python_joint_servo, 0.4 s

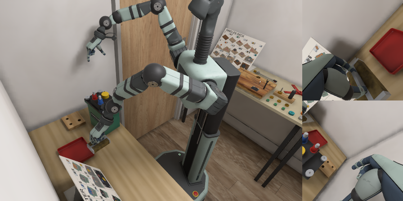R joints 158 14 -12 91 -20 -35 -28, 560 -276 400, -1 -1 -100, 90 44 -1, 68, tips 9 -23 97, 12 79 106, 6 37 62, -8 34 55. L joints 122 -5 28 90 47 -1 31, 585 130 166, 0 0 -100, -85 -52 0, 22, tips 13 -15 105, 12 -63 105, 6 -37 54, -9 -34 49. Torso joints 829. Base. Camera 522 793 974, -21 -73 -65, -97 23 6
right.servo_j([2.759, 0.236, -0.206, 1.597, -0.351, -0.609, -0.496])
right.gripper.move(0.068)
right.move_thumb(0.009, -0.023, 0.097)
right.move_index(0.012, 0.079, 0.106)
right.move_middle(0.006, 0.037, 0.062)
right.move_ring(-0.008, 0.034, 0.055)
left.servo_j([2.130, -0.079, 0.493, 1.570, 0.813, -0.011, 0.538])
left.gripper.move(0.022)
left.move_thumb(0.013, -0.015, 0.105)
left.move_index(0.012, -0.063, 0.105)
left.move_middle(0.006, -0.037, 0.054)
left.move_ring(-0.009, -0.034, 0.049)
torso.move(0.829)
base.move(0.000, 0.000, 0.000)

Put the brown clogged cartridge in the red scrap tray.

right.servo_j([2.757, 0.236, -0.206, 1.594, -0.351, -0.610, -0.496])
right.move_thumb(0.009, -0.023, 0.098)
right.move_middle(0.005, 0.037, 0.062)
right.move_ring(-0.008, 0.034, 0.054)
left.servo_j([2.108, -0.089, 0.443, 1.317, 0.603, -0.134, 0.167])
left.gripper.move(0.008)
left.move_thumb(0.013, -0.024, 0.104)
left.move_index(0.013, -0.053, 0.103)
left.move_middle(0.006, -0.038, 0.053)
left.move_ring(-0.009, -0.036, 0.047)
